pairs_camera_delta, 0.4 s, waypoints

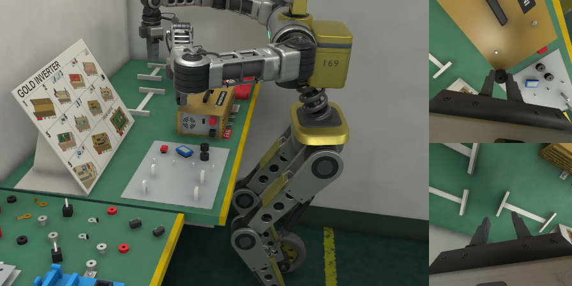R -227 -317 1766, -3 88 48, 44 44 -78, 47. L -104 -135 1489, -4 88 48, 51 43 -74, 24. Base. Camera 710, 3 -88 -48

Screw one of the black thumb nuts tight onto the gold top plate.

R: position x=+0 y=+0 z=+0 | L: position x=+84 y=-65 z=+93 rotation rx=+0.6 ry=-11.1 rz=-6.5 grip=-24 | base forward=+0 left=+0 turn_left=+0.0
